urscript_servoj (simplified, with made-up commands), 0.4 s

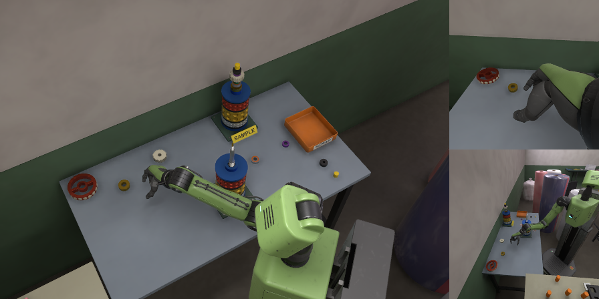R joints 14 17 102 -73 67, 598 -279 135, 41 30 -86, 58 -81 0, 36, tips 15 11 124, 15 81 125, 6 44 75, -10 41 66. Torso joints 683. Base. Camera 78 466 1590, 17 -56 -81, -95 -32 2
servoj([0.2489, 0.2929, 1.7786, -1.2678, 1.1770])
rq_move(159)
set_thumb([0.015, 0.011, 0.124])
set_index([0.015, 0.081, 0.125])
set_middle([0.006, 0.044, 0.075])
set_ring([-0.010, 0.041, 0.066])
set_torso([0.683])
set_base([0.000, 0.000, 0.0000])

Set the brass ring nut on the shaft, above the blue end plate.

servoj([0.3467, 0.2667, 1.5175, -1.1000, 1.1413])
set_index([0.015, 0.082, 0.125])
set_base([0.000, 0.000, -0.0001])
